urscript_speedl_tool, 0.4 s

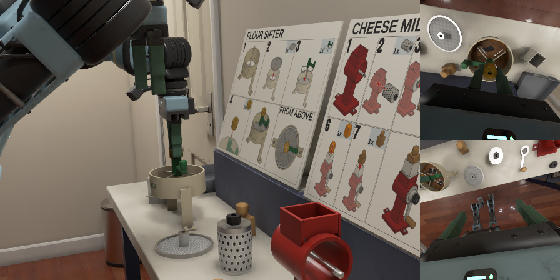R -103 65 861, 0 100 0, 33 0 -94, 110. L -87 231 1124, 0 100 0, -24 0 97, 27. Base. Camera 388, -1 19 98, 100 5 0

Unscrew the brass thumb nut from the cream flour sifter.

speedl(in_tool([0.000, 0.000, 0.000, 0.00, 0.00, 0.00]), a=5) # right
rq_move(0) # right
speedl(in_tool([0.000, 0.000, -0.001, 0.01, 0.00, -2.04]), a=5) # left
rq_move(255) # left
set_base([0.000, 0.000, 0.000])
